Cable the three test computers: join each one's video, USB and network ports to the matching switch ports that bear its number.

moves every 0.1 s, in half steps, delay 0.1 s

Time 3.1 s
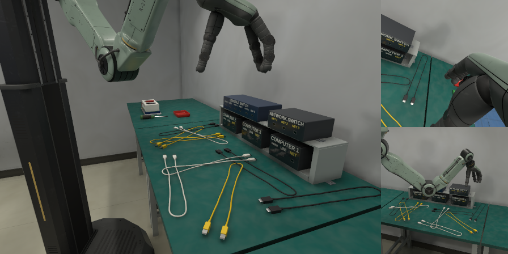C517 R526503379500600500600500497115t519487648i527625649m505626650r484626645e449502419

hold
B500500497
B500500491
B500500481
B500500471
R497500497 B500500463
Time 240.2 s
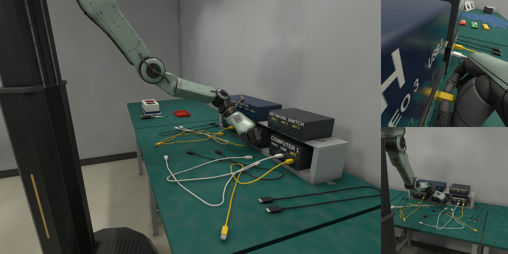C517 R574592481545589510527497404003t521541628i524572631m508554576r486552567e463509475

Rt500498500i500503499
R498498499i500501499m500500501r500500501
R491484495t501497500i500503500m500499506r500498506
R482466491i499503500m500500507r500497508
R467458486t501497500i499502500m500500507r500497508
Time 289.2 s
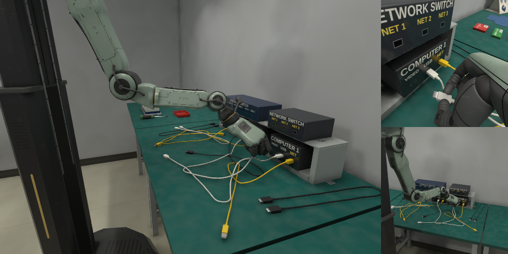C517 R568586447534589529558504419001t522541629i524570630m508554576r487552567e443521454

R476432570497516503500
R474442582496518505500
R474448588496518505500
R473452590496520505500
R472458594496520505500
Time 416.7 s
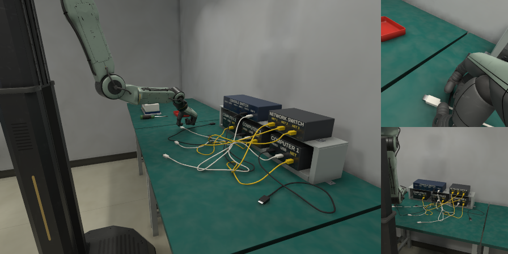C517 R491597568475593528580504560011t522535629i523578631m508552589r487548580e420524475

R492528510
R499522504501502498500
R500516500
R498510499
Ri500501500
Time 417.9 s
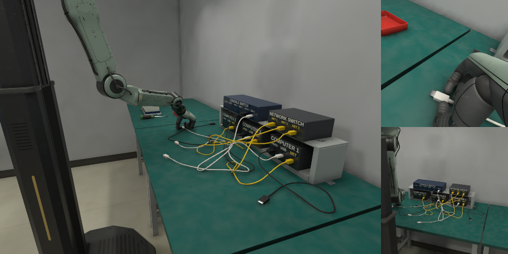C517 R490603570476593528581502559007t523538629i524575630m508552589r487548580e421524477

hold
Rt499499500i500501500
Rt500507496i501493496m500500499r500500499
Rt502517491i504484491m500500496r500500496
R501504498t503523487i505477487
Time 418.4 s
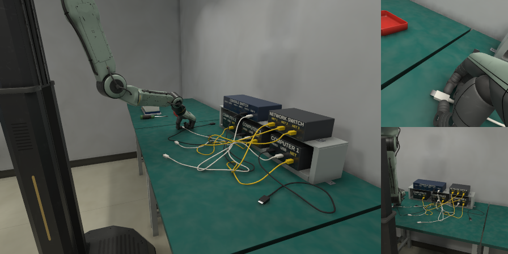C517 R489603570476593528581503559003t523540628i524572629m508552589r487548579e421524477

Rm500500496r500500496
R498502499t503524487i500477485m500500496r500500497
R499506497i504476485m500500496r500500497
Rm500500496r500501497
R499506497499500502500m500500496r500501497
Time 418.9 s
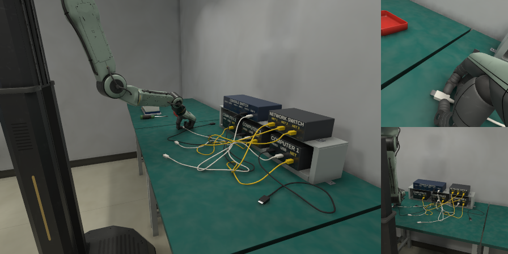C517 R489603570476593528581503559001t523541628i525570630m508552582r487549573e421524477

hold
R499506497m500501497r500501497
hold
hold
R499498496t503521488i504479487m500501498r500502498
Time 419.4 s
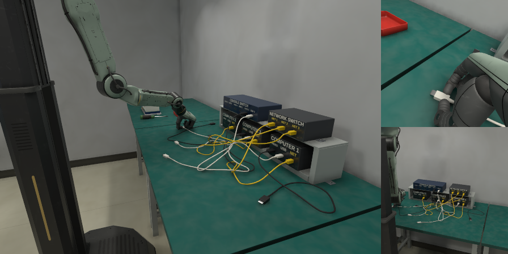C517 R489603570476593528581503559002t523541628i524570630m508553577r487550569e421524477

R503492492t502517491i503483490
R509492488t502514493i503486492
R510496484t501510496i500489494m500501499r500501499
R509502486t501505498i497493496m500501498r499501498
R505506493t502503499i498495497m500500499r500500499
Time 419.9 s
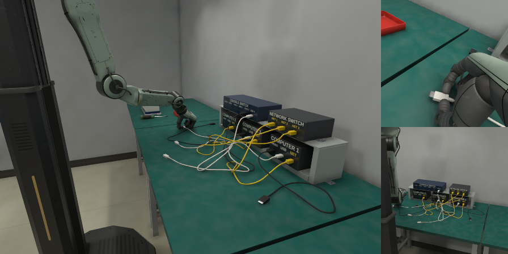C517 R491602568476593528581503559002t522541628i527570630m508555575r487552567e421524476

Ri501496498m500499500
Rm500499501r500500501
R501500498m500500501
Rm500500501
R500500500r500499501
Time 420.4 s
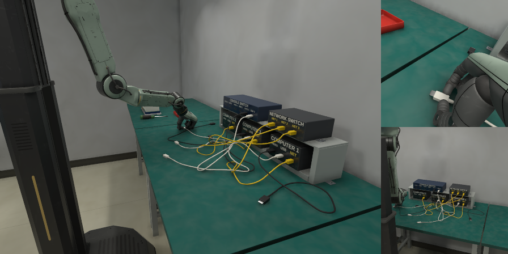C517 R491602567476593528581503559004t523539628i525570630m508554575r486553566e421524476

Rt500502499i500498499
Rt500501500i500499500r500500499
Rt500499500i500501500r500501499
hold
Rt500499500i500501500
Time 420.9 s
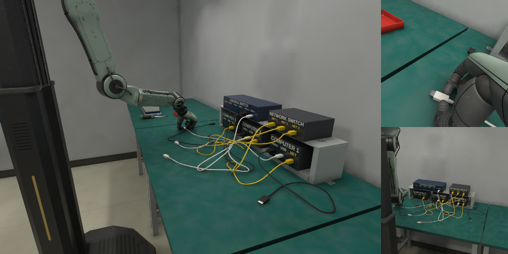C517 R491602567476593528581503559005t523538629i524571631m508554575r486552566e421524476

Rt500499500i500501500
R501500498t500498500i500502500
hold
Rt500499500i500502500m500499504r500498504
Rt499501500i499502500m500498508r500496507
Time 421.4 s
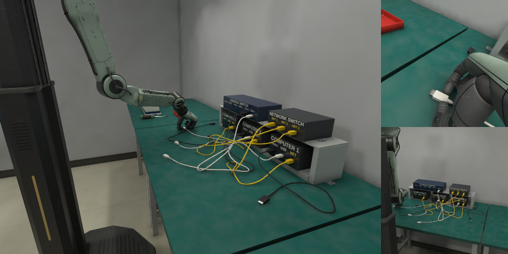C517 R492602567476593528581503559008t523536629i524574631m508554575r486553566e421524476

R499500502m500498509r500497509
Rm500499508r500498508
Rm500500505r500500505
R500502500
R500504500
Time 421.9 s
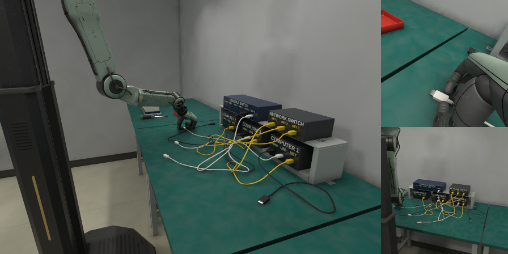C517 R491602567476593528581503559007t522537629i524575631m508552587r486549578e421524476

R500506500
hold
hold
R499506497
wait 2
Rt500502500i500498500m500501502r500500502
R500506500t500504500i501496500
hold
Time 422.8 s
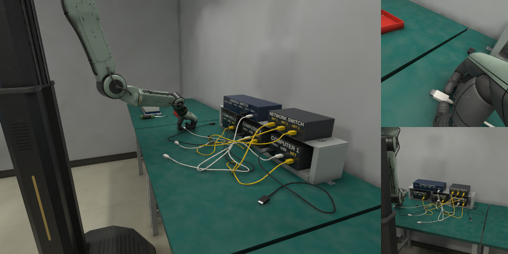C517 R492603567476593528581503559007t523538628i524574630m508552588r486549579e421524476

R498506499t500498501i500499501
Rt500507496i501493496m500500499r500500498
R496506501t502518491i503484491m500499496r500500496
Rt503525486i505478486
Rt503523487m500500496r500500496
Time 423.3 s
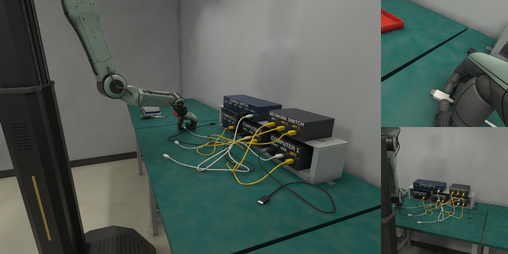C517 R492603567476593528581503559002t523541627i525571629m508553588r486549578e421524477

Rt503524486i504477486m500500496r500500497
Rm500500496r500500497
R499502497t503523487i505478487m500500496r500501497
R499490497t502521488i504479488m500500496r500501497
R501476498t502520489i504480489m500500496r500501497
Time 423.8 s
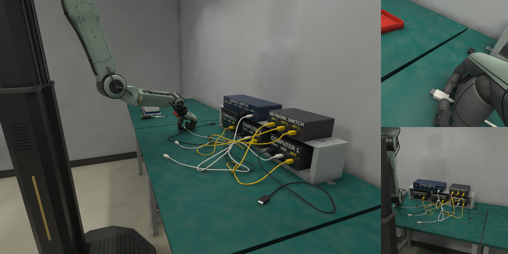C517 R492603567476593528581503559001t523542628i524571630m508552581r486549573e421524476

R503470499t502516492i503484491m500500497r500501497
R501476496t501512494i502487493m500500497r500501497
R501486498t501508496i502491495m500501497r500501497
Rt501507497i502492496r500501498
R502500501m500502499r500501499
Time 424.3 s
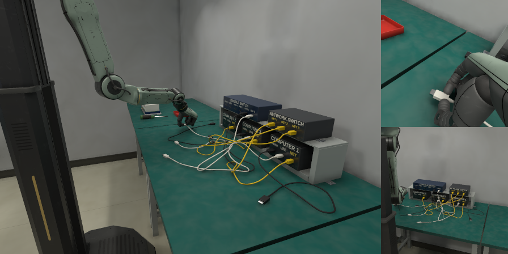C517 R492597566476593528581503559001t523541628i524571630m508553575r486551568e420525475

hold
hold
hold
R509488488500512500500
R518476475500524500500t501507497i501493496m500500501r500500501
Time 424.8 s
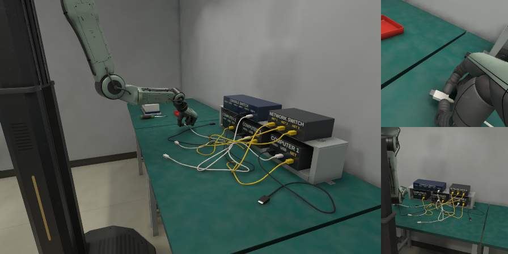C517 R492597566476593528581503558003t522541628i525571630m508555574r486552567e420524475

R527466461503536499500t501508497i501492496
R533460450503546499500t501510496i501490495
R536458447503550499500t502512495i502488494
R538460448500552500500t502513494i502487493
R538462448500552500500t502515492i503485491
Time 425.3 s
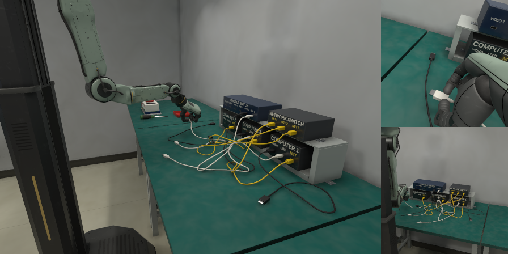C517 R501586554490592537598502522002t522541628i525571630m508555575r486552567e413526469

R540462449501552498500t502517491i503484490
R538466448501552498500
R538466448499550497500
R538466448498550499500
R539468451500552500500
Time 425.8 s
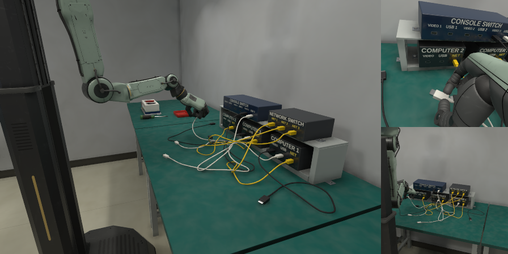C517 R513576539509592539596501473002t523541628i524571630m508555575r486552567e410526467

R539470451499552497500
R539470451499552497500
R539470451498552499500
R539472451498552499500
R541474451498552499500
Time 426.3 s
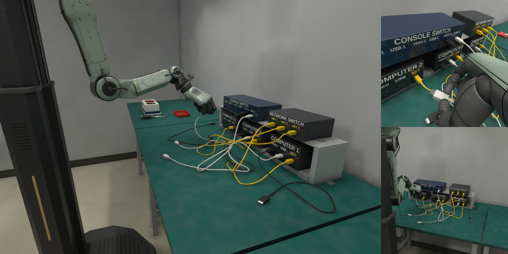C517 R525567525528591530572501430002t523541628i524571630m508555575r486552567e416525472

R541476451498552499500
R541478451498552499500
R544482454498550499500
R555496473498538499500
R558508493497522501500
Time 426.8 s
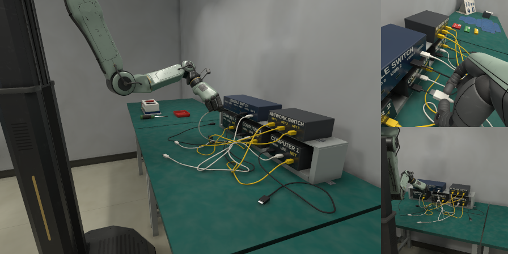C517 R537562511540591514532500405002t523541628i524571630m508555575r486552567e430522480

R549512505497510501500
R535512509
R517506506
hold
Rt502515493i503485491
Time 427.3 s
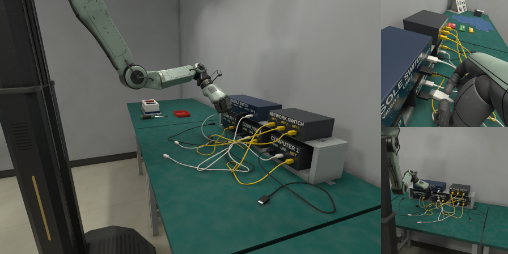C517 R547564512541591510525499403002t523541628i524571630m508555575r486552567e441516487

Rt502510496i502489494m500500499r500500499
Rt501506498i501493496
hold
Rm500500501
R500500500
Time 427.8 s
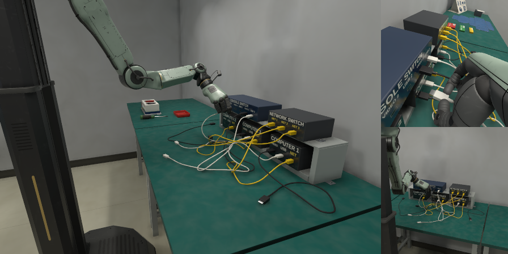C517 R547564512541591510525499403003t523541628i524571630m508555574r486552567e441516487

R509500503
R523502508500496500500
R528502510498494499500
R530502511496496499500
R526500510498496499500
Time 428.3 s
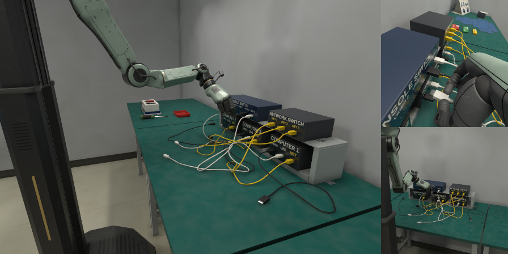C517 R552565514540591510528498404003t523541628i524571630m508555575r486552567e444514488

R521500508498496499500
R511500504
R504500501
hold
hold
R504498501
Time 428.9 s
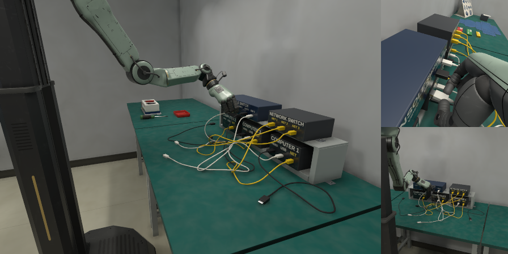C517 R556565515541591509529497404003t523541628i524571630m508555575r486552567e448512491

R506498502
R508498503
R509500503
R509500503500498500500
R509500503t502507497i502492495r500500501
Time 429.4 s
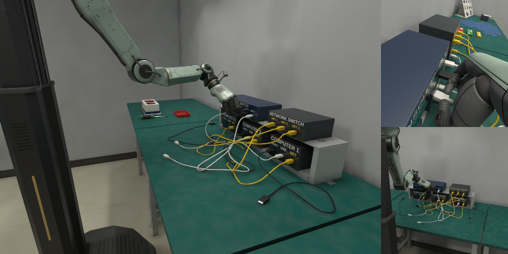C517 R558565516541591509529497404003t522541628i524571630m508555575r486552567e449511492

Rt502509496i502490494
R506498502501500498500t503511496i503488494
Rt503513495i503487493
R506500502t503515494i502485492
Rt503516492i502483490
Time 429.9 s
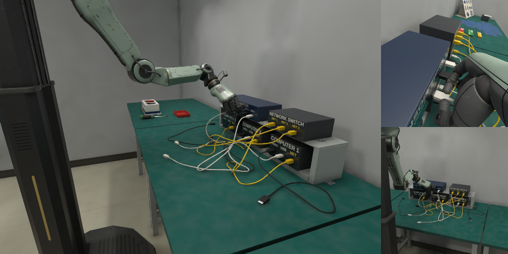C517 R558565516541591510530497405002t522541628i526571630m508555575r486552567e450511491

hold
R506500502
hold
R506500500
hold
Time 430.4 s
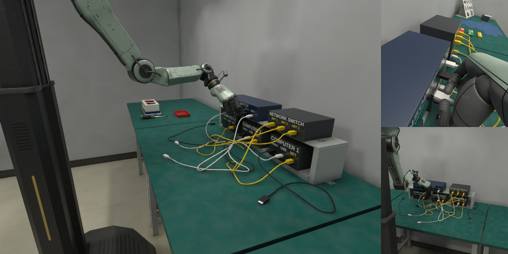C517 R558565516541591510530497405002t522541628i524571630m508555575r486552567e450511492

hold
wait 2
R508498503502502501500
R509498503
hold
hold
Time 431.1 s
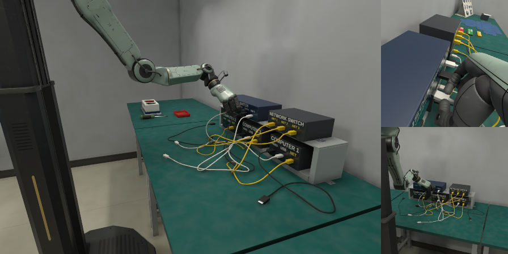C517 R558565516541591510529497404002t522541628i524571630m508555575r486552567e450510492

R509498503502500501500t504519490i504481488
R511498504t505523487i505477485
R513498505503498499500t505524487i505477484
R515496506504498499500t505525487i505476484
R519496507504498499500
R520498509503496497500
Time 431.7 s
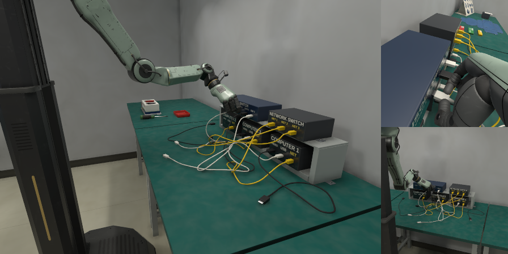C517 R558565516541591512529499404002t522542628i524571630m508555575r486552567e450510491

R520498509t505525485i505476485
R518498509501500498500
R516498510
R515498512
R517498513503498499500
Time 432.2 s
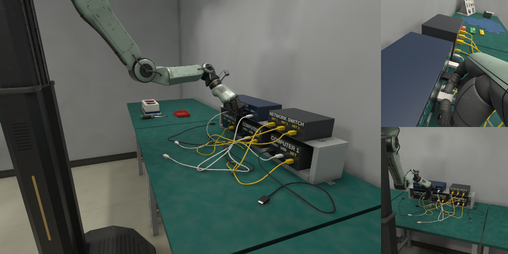C517 R560564516543590513530499405001t520543627i524572630m508555575r486552567e451510492

hold
R515498512
hold
hold
R512498513500506500500
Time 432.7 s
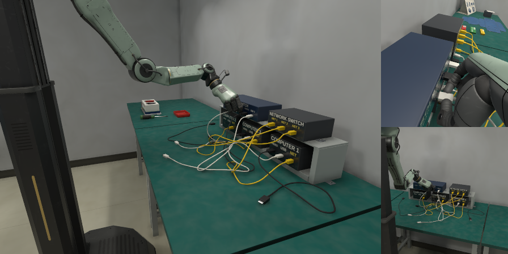C517 R561564516543589513530500405001t519543627i524572631m508555575r486552567e451510491

R510498514500514500500
R510500514500516500500
R512500513500514500500
R515498512501510498500
R517498513
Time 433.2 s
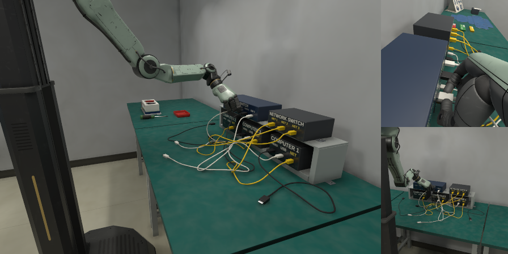C517 R560564517544589508517500401001t519544627i524572631m508555575r486552567e455506495

R521498512501502498500
R523500513
R523498513
R522496510t507523486i506474483
R516494508499500497500
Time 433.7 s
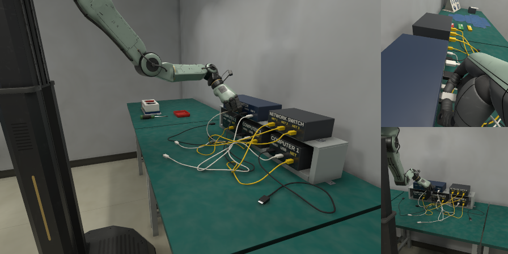C517 R562565517545589507515500401000t519544627i524572631m508555575r486552567e457504497

R514494509
hold
R514494509500498500500
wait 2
R511496506
R508498503498498499500
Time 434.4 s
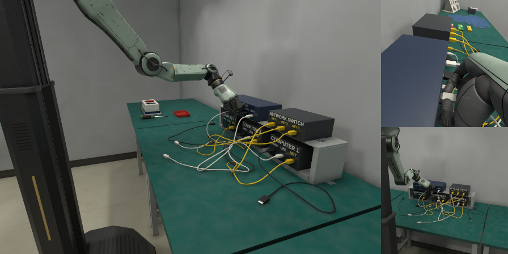C517 R562565517546588507515500401000t519544627i524572631m508555575r486552567e457504497

R505498504
R503500503496500499500
R504500501
hold
hold
Rt506521489i505477486
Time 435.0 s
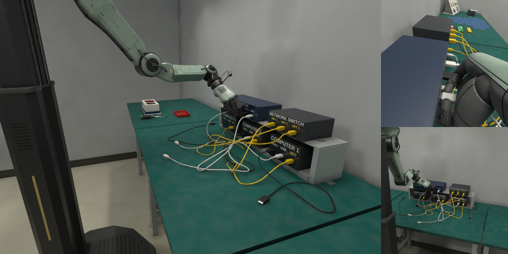C517 R562565517547588505515498401000t519544627i524572631m508555575r486552567e456504497

Rt505517492i504480489m500500499r500500499
R504500501497500501500t504513494i503484492
R504502501t504510496i502487494
R506504502496500501500t503509497i502488495
R506506502t503507497i502490495m500500501
R506508502498498499500i502490496r500500501
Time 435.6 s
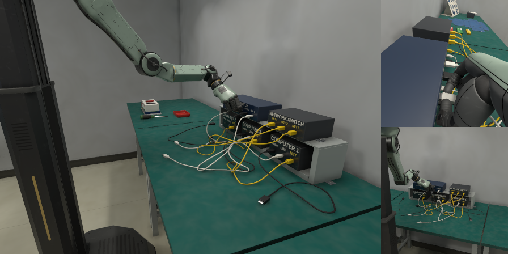C517 R562565517547588503515496401001t520543627i524572631m508555575r486552567e457504498

R506510502t503506498i501491496
hold
R505504504i502492497
Rt502506499
Rt502505499
Ri501492497
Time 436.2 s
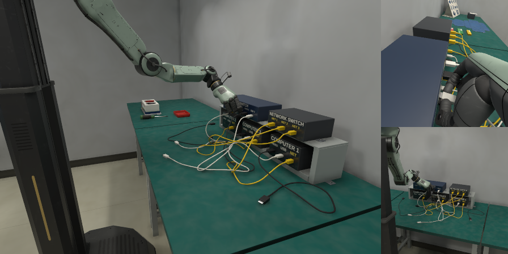C517 R562566517547588503515495401002t520542627i525572631m508555576r486552567e457504498

hold
Rt502508498i501490496m500499501
R505502504t503516493i503483490m500499503r500499502
R506500502499498502500t505524487i505475484m500499502
R506498502499496502500t506525486i506474483m499500500r500500501
R508498503500494500500m500500499r500500499
R509498503500494500500m500500498
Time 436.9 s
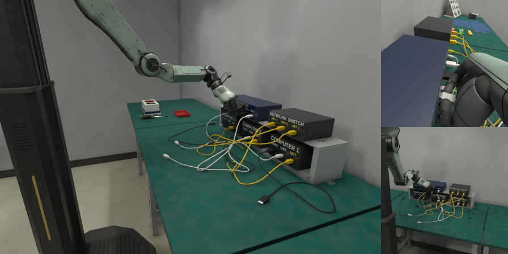C517 R562566517546588504517495402000t520543627i524571630m508554577r486551569e456504497

R512496507500496500500r500500499
R515498506503496499500
R518498509
R520496509
R524496511
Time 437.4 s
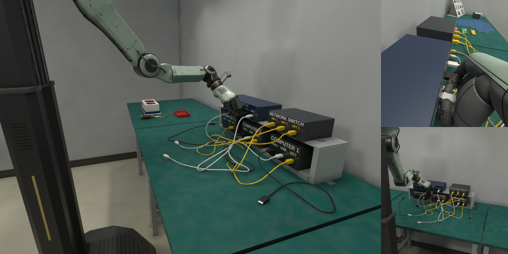C517 R562565517547588506520496402000t519543627i524571630m508553576r486551568e456505496

R523498513
R525498513501498498500
R525498513
R526498516501498498500
hold
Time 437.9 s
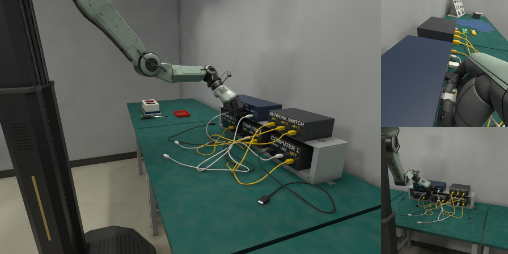C517 R563565517547588506520496402000t517544626i524571630m508553576r486551568e456505497

hold
R519498511500500500500
R512498509500502500500
R509500505499502502500
R503500503499502502500
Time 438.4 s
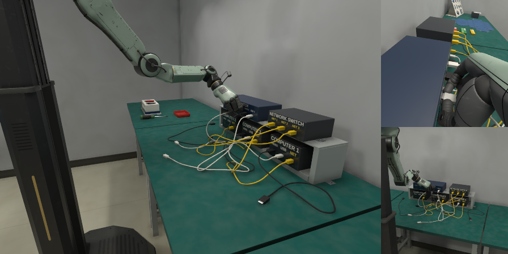C517 R563565517548588506518497402000t517544627i524571630m508553576r486551568e456505497

R501500503499502502500
R502500501499502502500
hold
hold
R503500499t507521488i505478486m500501499r500501499
Rt506517491i504481489r500501498
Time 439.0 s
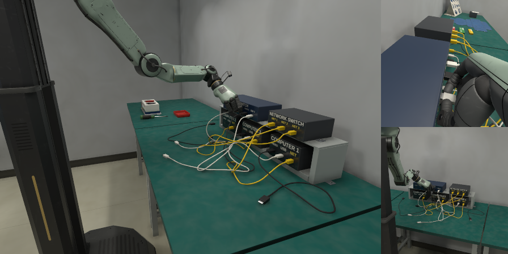C517 R563565517547588505517497401000t519543627i524571630m508554576r486551568e456505497

R502502501t505513494i503485493m500501498r500501498
Rt504509496i502489495
Rt503506498i501492497
R500502500t503505499i501494497m500500501
R498502499t503504499r500500501
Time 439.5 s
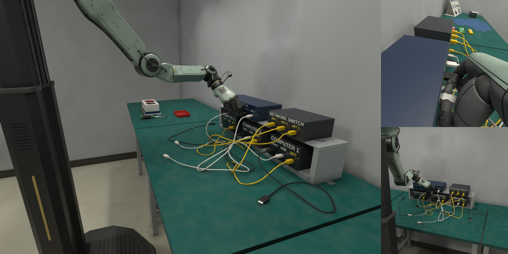C517 R562565517547588505517497401002t519542627i524571631m508555574r486552566e456505497

R498502499t503503500i501495498m500499502r500499502
R496502501t502502500i500496498m500499503
R494500500m500499504r500498503
Ri500497498m500499504r500499504
Rm500499504r500499504
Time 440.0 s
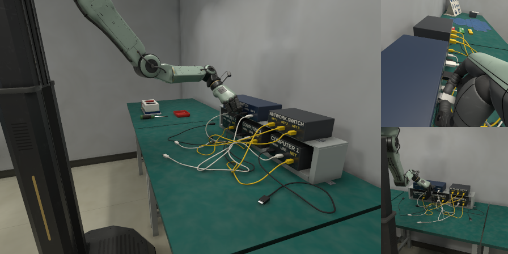C517 R562565517547588505517497401003t521540629i524571631m508553578r486551569e455505496

hold
hold
R501500498500498500500t500505498i501495498
R501498498500496500500t500507497i501494497m500501498r500500498
R503498499m500500497r500501497
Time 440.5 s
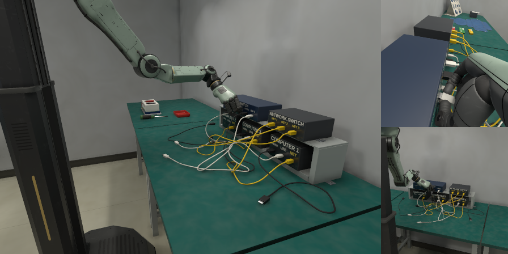C517 R562565517547588505518497402002t520541628i524571631m508553581r486550572e455506496

R504500501i501494497m500500497r500501497
R506498502m500501497r500501498
R507498505r500501498
R507500505500502500500t502507498i502492497
R507500505t502508497i502491496m500500499
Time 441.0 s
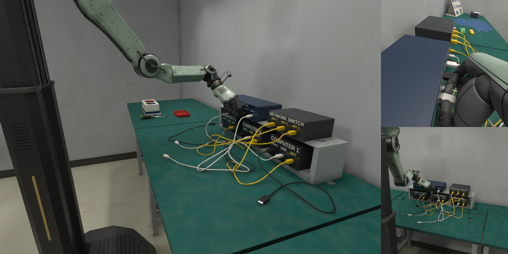C517 R562565517547588505518497402002t519542628i524571631m508554577r486552568e455505496

R505500504i502490495
R503500503498500499500t503509496i502489494
R501500503t503510496i502488494
Rt503511496i502487494
hold
